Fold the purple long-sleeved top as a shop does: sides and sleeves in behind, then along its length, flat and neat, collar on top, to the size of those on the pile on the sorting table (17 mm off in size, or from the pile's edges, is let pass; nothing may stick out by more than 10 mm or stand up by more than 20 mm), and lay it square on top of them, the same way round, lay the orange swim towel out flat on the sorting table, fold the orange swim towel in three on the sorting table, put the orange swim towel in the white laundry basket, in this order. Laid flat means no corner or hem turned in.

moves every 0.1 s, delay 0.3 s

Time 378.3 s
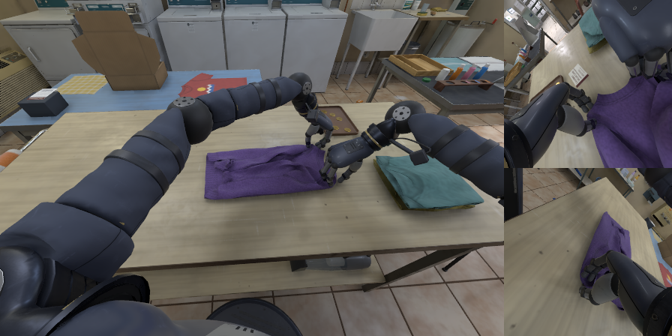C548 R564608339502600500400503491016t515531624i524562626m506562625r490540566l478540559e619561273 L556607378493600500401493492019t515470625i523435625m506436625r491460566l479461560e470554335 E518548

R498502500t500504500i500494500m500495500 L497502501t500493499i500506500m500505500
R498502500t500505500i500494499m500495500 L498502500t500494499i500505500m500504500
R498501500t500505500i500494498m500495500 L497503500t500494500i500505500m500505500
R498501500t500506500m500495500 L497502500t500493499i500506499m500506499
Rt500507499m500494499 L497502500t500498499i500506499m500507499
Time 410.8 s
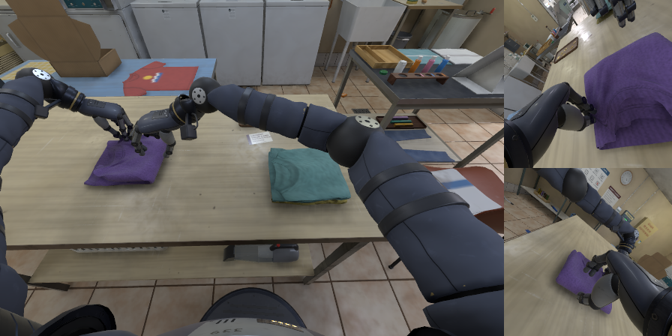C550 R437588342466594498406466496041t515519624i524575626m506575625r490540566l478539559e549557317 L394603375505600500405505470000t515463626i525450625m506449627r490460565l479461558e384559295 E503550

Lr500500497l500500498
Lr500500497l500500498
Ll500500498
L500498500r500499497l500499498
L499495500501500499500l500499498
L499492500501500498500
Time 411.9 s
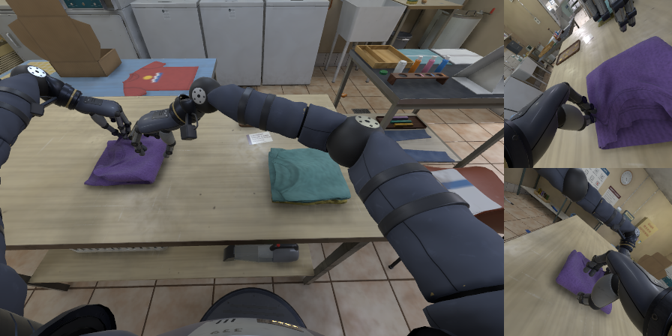C550 R437588342466594498406466496041t515519624i524575626m506575625r490540566l478539559e549557317 L394600375508600501405508470000t516463626i525450626m509449627r490459557l479459552e384559296 E503550

L494491499500500497500r500499499
L493494499500500497500
L492498499500500496500
L492502499500500496500
L494505499500500496500
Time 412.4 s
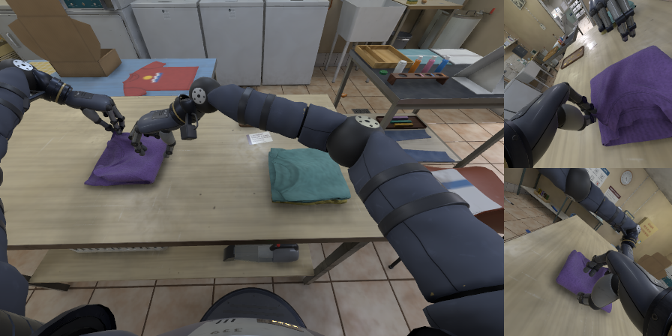C550 R437588342466594499406466496041t515519624i524575626m506575625r490540566l478539559e549557317 L392595375514599501405513470000t516463626i525450626m509449627r490458556l478458551e385557297 E503550

L496505499
L498503499500500499500
hold
hold
hold
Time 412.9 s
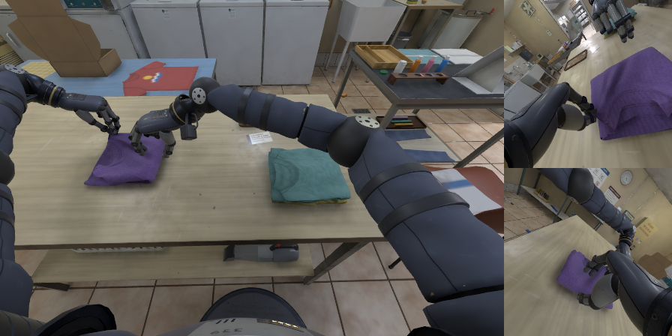C550 R437588342466594498406466496041t515519624i524575626m506575625r490540566l478539559e549557317 L389596374520598501407520470000t516462626i525449626m509449627r490457556l478458551e388557300 E503550

L500502500
L500505500500499501500
L500507500500498501500
L500508499500498501500
L500509499500498501500
L500510499499498501500
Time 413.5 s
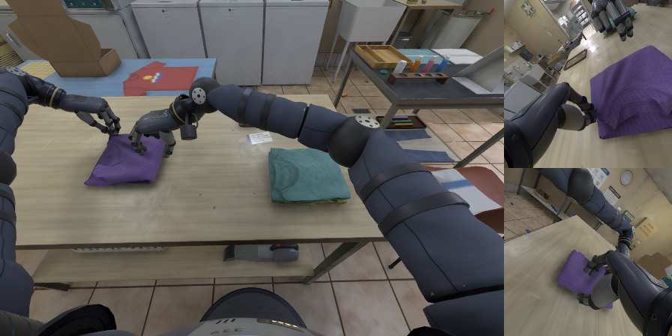C550 R437588342466594498406466496041t515519624i524575626m506575625r490540566l478539559e549557317 L388598375520598501407519470000t516462626i525449626m509449627r490457556l478458551e388557300 E503550

L500507500499498501500
L500505500
hold
L500501500
hold
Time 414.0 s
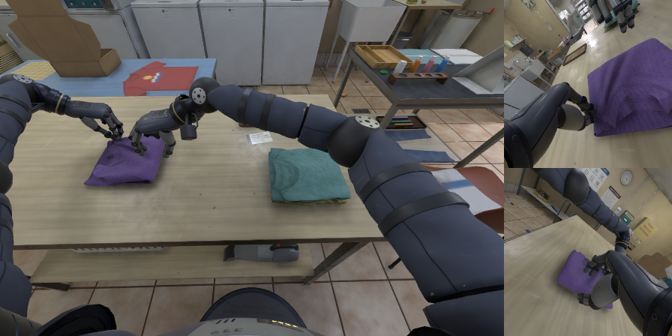C550 R437588342466594498406466496041t515519624i524575626m506575625r490540566l478539559e549557317 L388602374518598501407517466000t516462626i525449626m509449627r490457556l478458551e386560298 E503550

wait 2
Lt502473489
L499500500t501481493i497506497m497506495r500501502l500501501
Lt500498498i499494500m498494498r500502506l501501503
L499500500t500509499i500487501m499485499r500503507l501502507
L498500500t500513499i500485499m499486499r500501507l500501505
Li499487499m499489500
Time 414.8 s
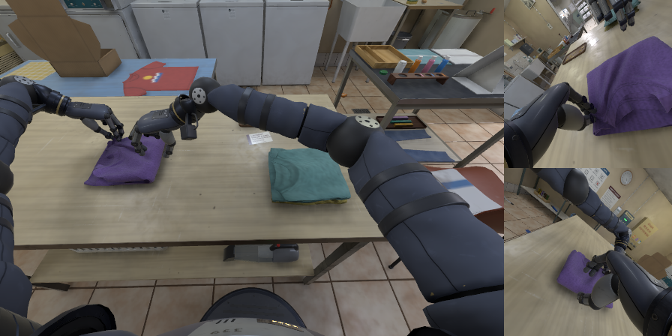C550 R437588342466594498406466496041t515519624i524575626m506575625r490540566l478539559e549557317 L388603374518598501408517466000t515462625i525448626m508448626r490458557l478459551e386560298 E503550

L499499499i499494499m499496500r500499503l500500502
L499499499t500501500i499499500r500500502
L499495500m500501500
L500491500i500501500l500500501
L500489500
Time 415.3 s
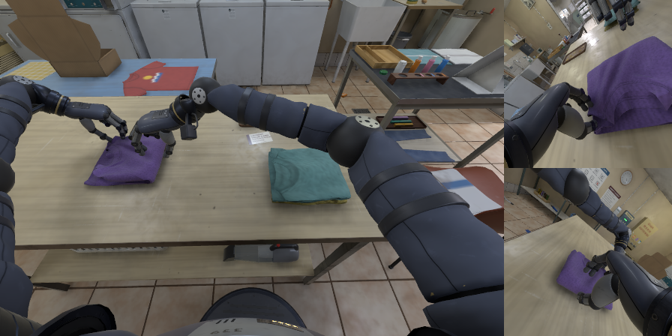C550 R437588342466594498406466496041t515519624i524575626m506575625r490540566l478539559e549557317 L387603374518598501408517466026t515474624i524432625m506432625r490460565l478460558e387560298 E503550

L499489500
L499489500
L500490499
L500494499
hold
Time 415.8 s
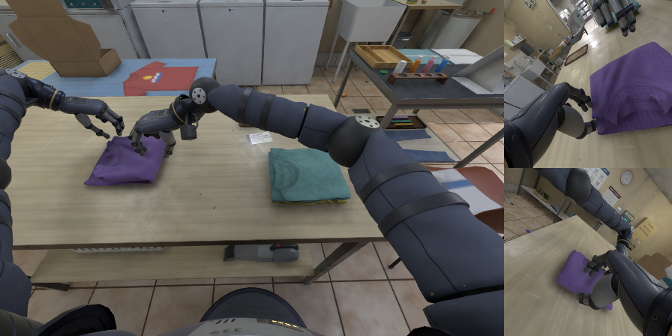C550 R437588342466594498406466496041t515519624i524575626m506575625r490540566l478539559e549557317 L387598374518598501408517466025t515473624i524433625m506433625r490460566l478460559e387558299 E503550

hold
L508494500500501503500t500505500i500495500m500495500
L516488499500503507500t500508500i500492500m500492500
L525484497500505510500e489494487
L531484496501506512500m500496500e490492490
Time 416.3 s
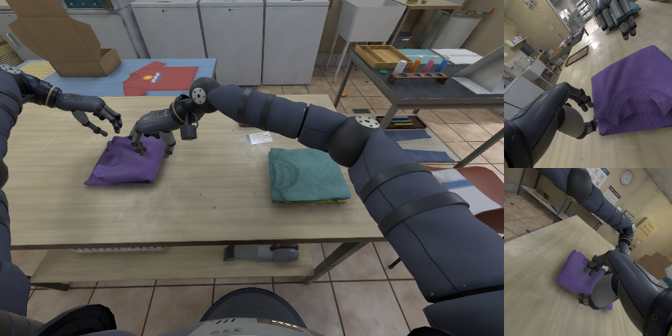C550 R437588342466594498406466496041t515519624i524575626m506575625r490540566l478539559e549557317 L387596374517598501407517466025t515473624i524433625m506433625r490460566l478460559e386557299 E503550

L534489496500507512500t500502500e495493494
L535495496499507512500e500496501
L535499497498507511500e503495503
L536500496498507511500e505495505
L537499496499507511500
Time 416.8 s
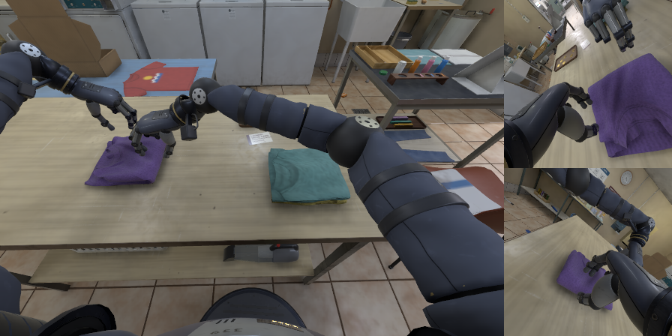C550 R437588342466594498406466496041t515519624i524575626m506575625r490540566l478539559e549558317 L401590373497600500403497476041t515481624i524425625m506425625r490460566l478460559e382554294 E503550

L538499496499507511500
L538500496498507510500
L537501496498506510500
L530501497498505509500
L521500497499503506500
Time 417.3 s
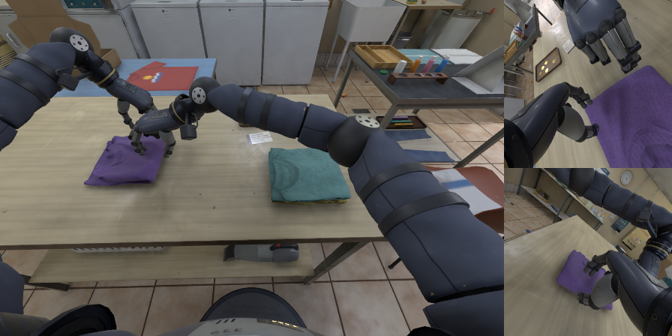C550 R437588342466594499406466496041t515519624i524575626m506575625r490540566l478539559e549557317 L419589371476597499403477489041t515481624i524425625m506425625r490460566l478460559e385552298 E503550

L511499498500502503500
hold
hold
hold
R498503499500500499500 L499503500500500498500
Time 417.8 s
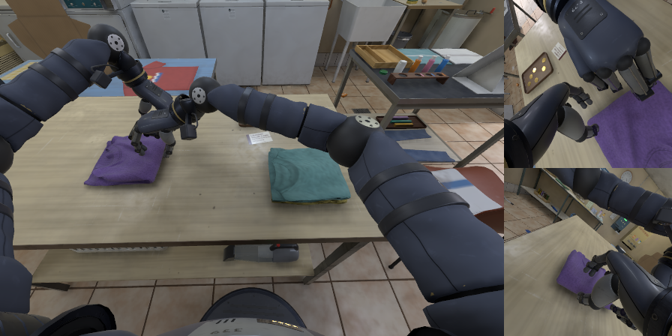C550 R437588342466594498406466496041t515519624i524575626m506575625r490540566l478539559e549557317 L431589369465594499406465496041t515481624i524425625m506425625r490460566l478460559e391551303 E503550

R496506499500500498500 L498506500500500497500
R493510498500500496500 L497510499500500496500
R491513498501500495500 L497512500500500495500
R492514498501500495500 L497513500500500494500
R494514498500500496500 L497513500500500494500
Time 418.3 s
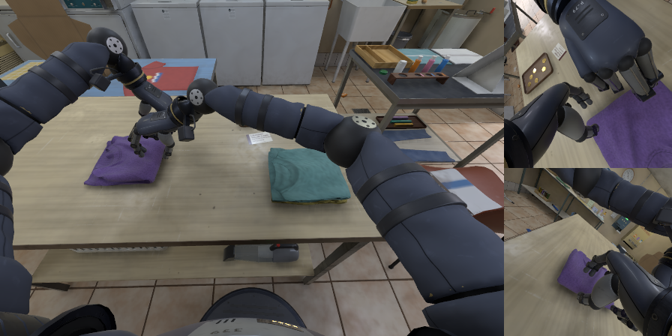C550 R436589342467594498406467496041t515519624i524575626m506575625r490540566l478539559e547557317 L430591369467594499406467496041t515481624i524425625m506425625r490460566l478460559e390552303 E503550

R496514499500500496500 L499514499499499495500
R497514499501500496500 L500513500499500497500
R498514500 L500513500500500498500
R499515500 L500513500
R500512500 L500511499e498500498
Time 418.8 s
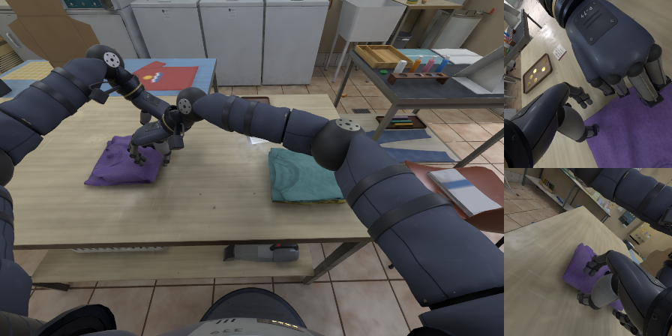C550 R432598341476597499403476496041t515519624i524575626m506575625r490540566l478539559e541558315 L430598369477597498403477496041t515481624i524425625m506425625r490460566l478460559e388556300 E503550

R500508499 L500507500e499499499
R500504500 L500503500
hold
R500500500
hold
